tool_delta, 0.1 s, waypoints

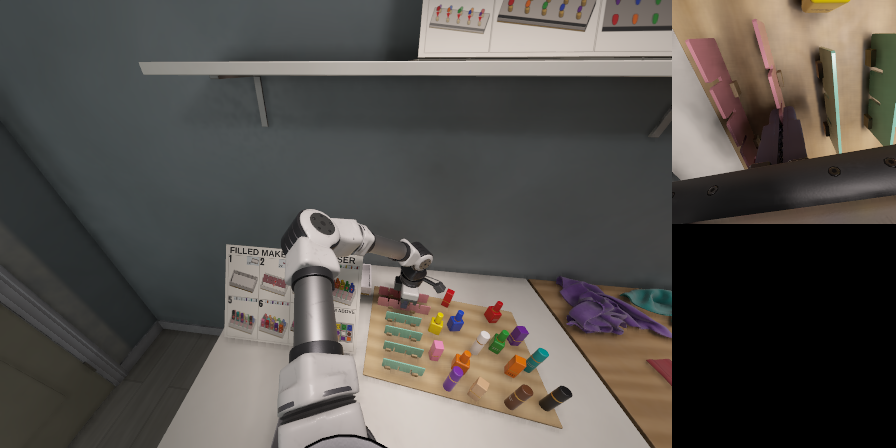R 234 666 476, 0 100 1, -24 1 -97, 2. Base. Camera 711, 0 57 82, 100 0 0

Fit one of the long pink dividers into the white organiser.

R497499426500500500499 B500501500
